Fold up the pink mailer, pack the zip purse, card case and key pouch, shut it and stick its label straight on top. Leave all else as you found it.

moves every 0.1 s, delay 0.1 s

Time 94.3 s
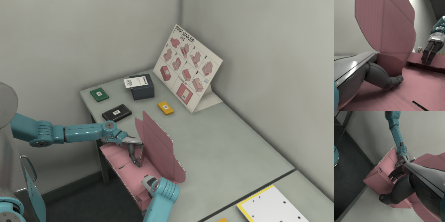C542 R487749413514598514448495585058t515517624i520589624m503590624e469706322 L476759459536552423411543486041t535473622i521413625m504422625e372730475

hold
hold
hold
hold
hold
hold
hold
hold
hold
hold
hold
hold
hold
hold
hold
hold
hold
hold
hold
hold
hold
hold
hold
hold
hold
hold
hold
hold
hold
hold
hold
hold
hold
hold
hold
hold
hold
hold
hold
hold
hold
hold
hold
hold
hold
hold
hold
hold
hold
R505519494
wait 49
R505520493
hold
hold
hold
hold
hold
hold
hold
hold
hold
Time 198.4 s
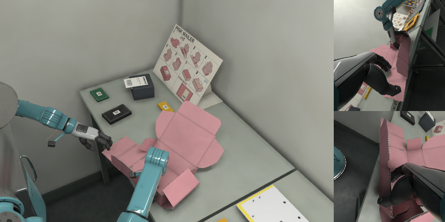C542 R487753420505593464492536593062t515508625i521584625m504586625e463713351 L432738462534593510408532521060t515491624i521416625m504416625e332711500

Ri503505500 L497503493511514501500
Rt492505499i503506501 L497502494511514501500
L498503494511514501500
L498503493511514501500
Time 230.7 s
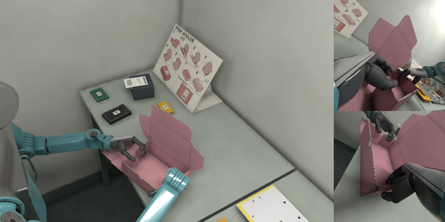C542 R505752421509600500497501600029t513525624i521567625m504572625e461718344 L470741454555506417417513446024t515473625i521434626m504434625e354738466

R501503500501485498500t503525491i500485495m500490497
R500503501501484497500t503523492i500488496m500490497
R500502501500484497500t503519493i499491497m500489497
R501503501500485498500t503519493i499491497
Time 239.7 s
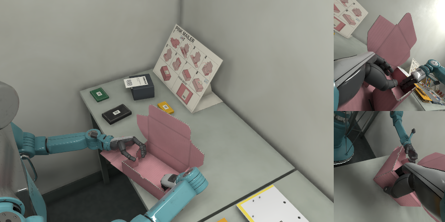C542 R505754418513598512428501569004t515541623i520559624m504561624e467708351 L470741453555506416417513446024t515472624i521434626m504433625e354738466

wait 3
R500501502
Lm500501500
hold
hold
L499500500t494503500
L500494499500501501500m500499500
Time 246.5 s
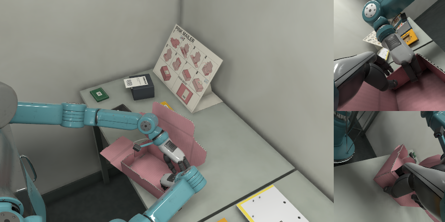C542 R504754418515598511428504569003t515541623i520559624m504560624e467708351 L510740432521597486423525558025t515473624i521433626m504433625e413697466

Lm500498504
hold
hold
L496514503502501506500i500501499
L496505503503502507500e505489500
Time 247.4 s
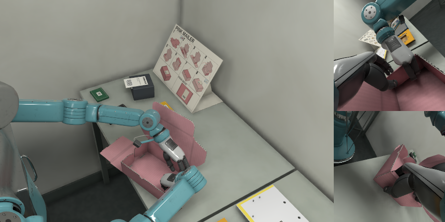C542 R505754418515598511428503569003t515541623i520559624m504560624e467708351 L509738432515598489424519562026t515473624i521434625m504431629e415693467

L498502502i500499501m500503497
L499505501m500502497
L500508500
L500509501
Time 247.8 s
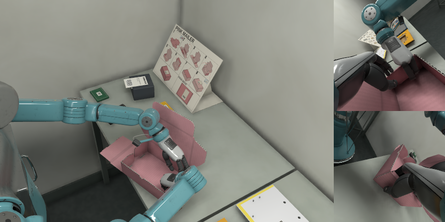C542 R505754418515598511428503569003t515541623i520559624m504560624e467708351 L508738433514598489424518562024t515473624i521433626m504434626e414693468

L500509501
L500513502i500501500
L499516502
L499519502
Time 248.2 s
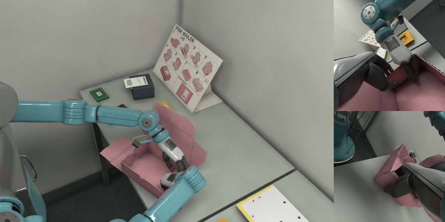C542 R504754418515598511428504569003t515541623i520559624m504560624e467707351 L508739432515598488424520562024t515473624i521433625m504434625e414693467

L498522503
L498524503
R501508500 L498524503
Lm500498501
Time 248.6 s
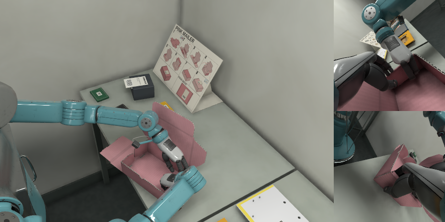C542 R504754418515598511428504569003t515541623i520559624m504560624e467707351 L508739432517598486425522562024t515473624i521434625m504435625e414694467

hold
Lm500497501
Rt503518492i500490496m500493497 Li499501501
R501507500t501506498i500496499m500498499
R501506500t500499500i500501500m500501500 Lm500496501
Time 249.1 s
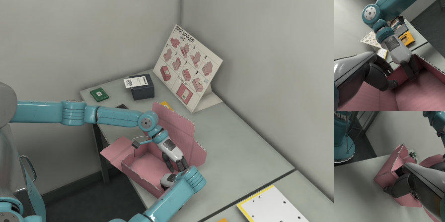C542 R504754418515598511428504569004t515541623i520559624m504560624e467707351 L508739432517597486425523562024t515473624i521434625m504435625e414695467

R501505500500500501500t500499500i500501500m500501500
R501503501501500502500t500499500i500502500m500502500
R501499501t501499500i500503500m500503500
R501498502501500502500t501493500i500506500m500506500
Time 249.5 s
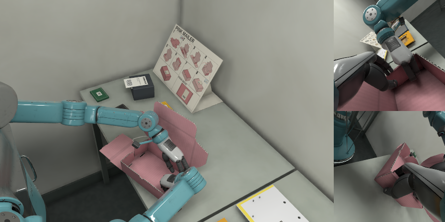C542 R504755418514598511428503569008t514538623i520561624m504562624e467708351 L508739432517597485425523562026t515473624i521432625m504433625e414695467

R502499501t501489500i500507501m500505501 Li500503500
R502499501t501487500i501505501m500502501 Li500504500m500499500
Rt500493501i501501501m500500501
Rt500498500 Li500505500m500500501
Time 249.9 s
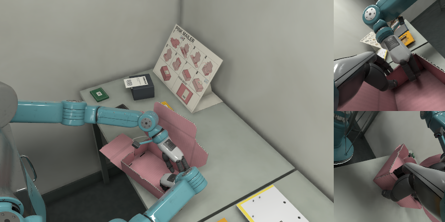C542 R504754418513598512428501569022t515530624i520567625m504567625e467707351 L508740432517597485425523562026t515473624i521432626m504432625e414695467

Rt500501500
Rt500501500m500501500 Li500506500m500501501
hold
hold
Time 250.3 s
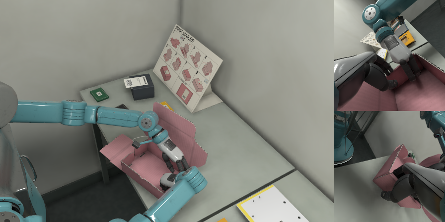C542 R504754419513598512428501569026t515526624i521567625m504567625e467707351 L508739432517597485425523562025t515473624i521432626m504433626e414695467

R503503501
hold
R503503501 Lm500498500
hold
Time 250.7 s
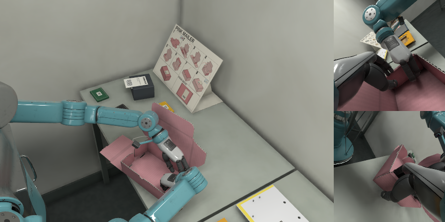C542 R504754419513598512428501569026t515526624i521567625m504568625e467707352 L508739432517597485425523562024t515473624i521434626m504435626e414695467

hold
hold
L497516503
L497508503
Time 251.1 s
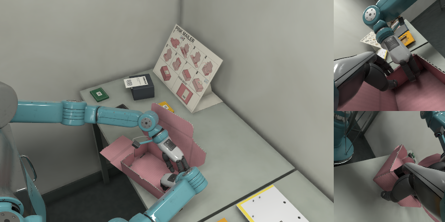C542 R504754419513598512428501569026t515526624i521567625m504568625e467707352 L508739432517597485425523562024t515473624i521434626m504434625e414695467

L497496503
R501500500 L495485503i499504499
R500497500 L487481506503500501500i499502499m500501500
R499493500t500497500i500504500m500503500 L477487511504500501500i500498500e485496530
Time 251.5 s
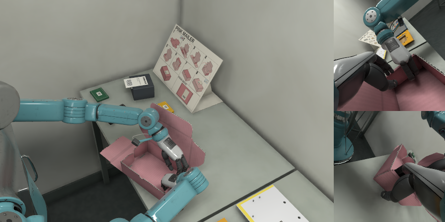C542 R505755419512598512428501569026t515526624i521567625m504568625e467707352 L507737433514598488424518562023t515473624i521437626m504433625e413693470

R500484500t500491500i500509500m500509500 L469496515504500502500i501496500
R500474500t500486500i500514500m500514500 L466499517504499502500
R500467500t500486500i500513500m500513500 L464501517504499502500
R498467503i500509500 L464501517504500502500
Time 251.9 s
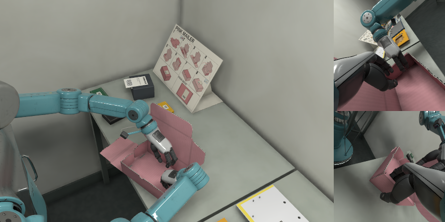C542 R505747419513598512428501569042t515519624i521575625m504576625e468706351 L495733440513599494423514563024t515473624i521434625m504434625e405693484

R494474512501502499500m500504500 L465501517504500502500
R489484522502505497500 L465501517505500502500
R484491530503506496500 L465501517504499502500
R482497534504506496500 L466501516504499502500
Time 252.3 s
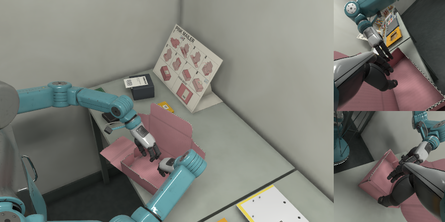C542 R503736424515598513430502572059t515510624i521584625m504584625e469704352 L480733448511599501423508563024t515473624i521434625m504434625e393694495

R485507530503506496500 L473503512
R489516522502505497500 L481505507501500501500
R494528512 L487507504
R498537504 L490508503
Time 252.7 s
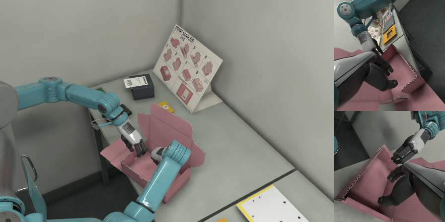C542 R497738436522596515437502577060t515509624i521584625m504584625e465708357 L468734453510599505422504562024t515473624i521434625m504434625e383694502

R500538500 L494510502e494500503
R500533499501500499500 L497512501
R500526499 L499513501
R500519500 L499513500
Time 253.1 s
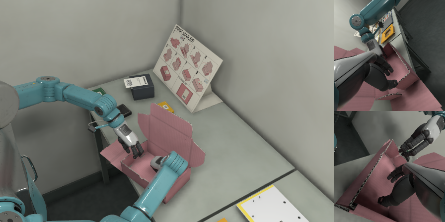C542 R496753437523596516437502578060t515509624i521584625m504584625e462712357 L465738454510599505422504562024t515473624i521434625m504434625e380695503

R500513500 L499513500
R501515499 L499514501
R502515499 L497510504
Ri500503501 L493506507
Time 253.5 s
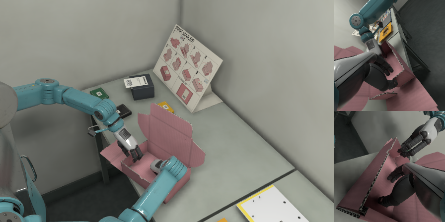C542 R496756438522596518437500578059t515509624i521582625m504584625e461713357 L464743454510599505422504562024t515473624i521434625m504434625e379697503

L490503510
Ri501504501 L489501511
L489500510
Ri501505501 L491498507
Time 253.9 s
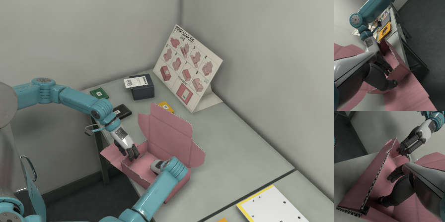C542 R496756438521596519437499577059t515509624i520582625m504584625e461713357 L460745457510599506422504562024t515473624i521434625m504434625e374697505

Ri501506501 L497493504
L502487501
L503482500
Ri502507501 L502481500
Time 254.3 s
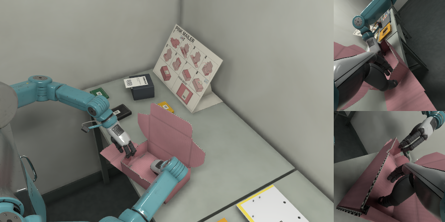C542 R496756438521596519437499577059t515509624i521582625m504584625e461713357 L457741459510599506422504562024t515473624i522433625m504434625e372695507

R501514499496501498500 L501484501
L501489502
Ri502507501 L501495502
Ri502508501
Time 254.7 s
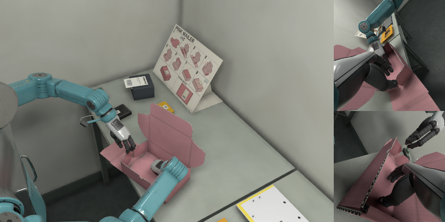C542 R496756438521596519437499577059t515509624i521583625m504584625e461713357 L457734459510599506422504562024t515473624i522433625m504434625e373693507

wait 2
Ri501509501
hold
L502501502
Ri502509500
L503501502
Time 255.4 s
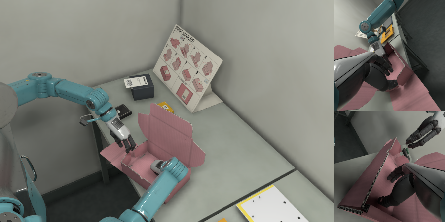C542 R496756437521596519437499577059t515509624i521583626m504584625e461713357 L457734459510599506422504562024t515473624i522433625m504434625e373692507

Ri502510500
hold
Ri502510499 L500502502501500500500t500503500i500497500m500496500
L493504504503500497500t500509500i500491500m500491500
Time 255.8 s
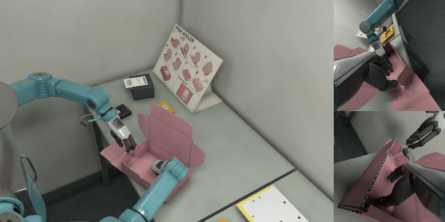C542 R496756437521596519437499577060t515509624i521583626m504584625e461713357 L458734459510599506422504562024t515473624i522433625m504434625e373692507

Ri502510499 L484507507504500493500t500514500i500486500m500486500
L475510510507501489500t500515500i500485500m500486500
Ri502510500 L470512512509501486500m500490500
L466514512510500485500
